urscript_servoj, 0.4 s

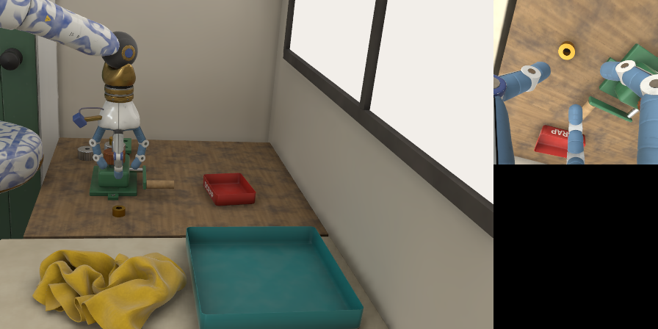R joints 81 56 83 122 -63 67 -57, 415 -132 108, 1 -1 -100, 0 100 -1, 61, tips 0 -39 146, 33 19 146, -33 19 146. Torso joints 523. Base. Camera 444 -1360 586, 19 92 -35, 98 -17 8
servoj([1.4081, 0.9710, 1.4438, 2.1294, -1.1054, 1.1711, -0.9870])
rq_move(146)
set_thumb([0.000, -0.039, 0.146])
set_index([0.033, 0.019, 0.146])
set_middle([-0.033, 0.019, 0.146])
set_torso([0.523])
set_base([0.000, 0.000, 0.0000])

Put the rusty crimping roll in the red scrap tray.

servoj([1.3182, 0.8350, 1.6319, 2.1634, -0.9094, 1.2296, -0.8250])
rq_move(141)
set_thumb([0.000, -0.040, 0.146])
set_index([0.035, 0.020, 0.146])
set_middle([-0.035, 0.020, 0.146])
